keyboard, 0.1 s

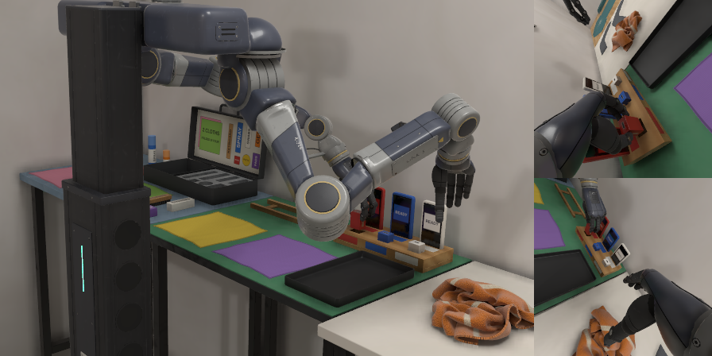R 365 424 1421, 0 100 0, 30 0 95, 96, tips 15 -12 123, 21 106 124, 4 106 125, -13 107 122, -28 104 102. L 244 543 1770, 19 97 17, -67 0 74, 26, tips 15 -26 124, 24 -68 125, 7 -68 125, -10 -43 56, -22 -42 51. Base. Camera 628, 1 25 97, 100 -2 0

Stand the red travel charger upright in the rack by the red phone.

L> f2 w1 x15
